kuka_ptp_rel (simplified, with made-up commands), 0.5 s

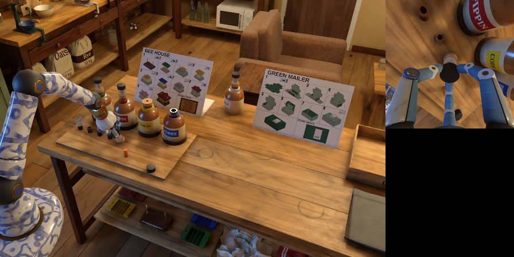R joints -5 33 -6 102 7 21 55, 631 4 95, 40 -1 -92, 45 -87 21, 33, tips 0 -24 146, 20 12 145, -23 12 146. Torso joints 525. Base. Camera -421 -897 1118, 72 34 -60, 43 -90 0

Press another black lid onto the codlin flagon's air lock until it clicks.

PTP_REL {A1 -0.14, A2 1.70, A3 -0.49, A4 -4.56, A5 -0.27, A6 6.30, A7 0.37}
GRIP(17.7)
